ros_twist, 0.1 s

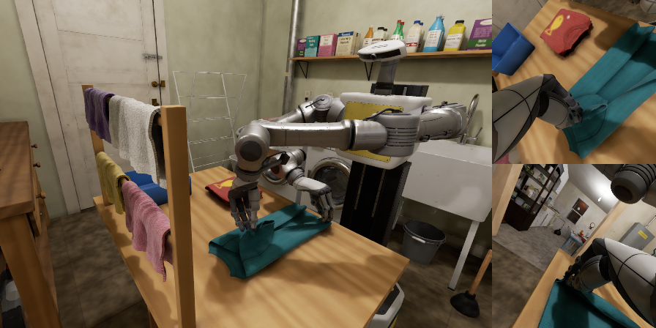R 481 74 840, -1 48 -87, -1 87 48, 0, tips 17 42 135, 26 55 136, 6 54 135, -11 51 132. L 749 1 879, 8 41 -91, 18 89 41, 0, tips 17 -41 135, 25 -54 136, 9 -53 137, -11 -52 132. Base. Camera 1122 397 1252, -62 -71 -34, -76 65 4

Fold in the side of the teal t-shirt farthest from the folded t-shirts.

right_twist: {linear: {x: 0.007, y: -0.019, z: -0.016}, angular: {x: 0.12, y: -0.08, z: -0.01}}
right_gripper: {position: 0.000}
right_thumb: {thumb_x: 0.000, thumb_y: 0.000, thumb_z: 0.000}
right_index: {index_x: 0.000, index_y: 0.000, index_z: 0.000}
right_middle: {middle_x: 0.000, middle_y: 0.000, middle_z: 0.000}
right_ring: {ring_x: 0.000, ring_y: 0.000, ring_z: 0.000}
left_twist: {linear: {x: -0.007, y: -0.041, z: -0.044}, angular: {x: 0.07, y: -0.01, z: -0.09}}
left_gripper: {position: 0.000}
left_thumb: {thumb_x: 0.000, thumb_y: 0.000, thumb_z: 0.000}
left_index: {index_x: 0.000, index_y: 0.000, index_z: 0.000}
left_middle: {middle_x: 0.000, middle_y: 0.000, middle_z: 0.000}
left_ring: {ring_x: 0.000, ring_y: 0.000, ring_z: 0.000}
cmd_vel: {linear: {x: 0.000, y: 0.000}, angular: {z: 0.00}}
